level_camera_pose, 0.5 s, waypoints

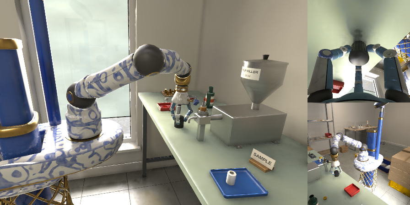R 139 357 844, -1 100 0, -98 -1 -20, 44, tips 0 -30 146, 27 15 147, -27 15 147. Base. Camera 396, 1 30 95, 100 -2 0
R535589461499600500402499480044t500500500i500500500m500500500 B500500500

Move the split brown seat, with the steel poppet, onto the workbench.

R538570455499600500402499480056t500494500i504503500m495504500 B501499500
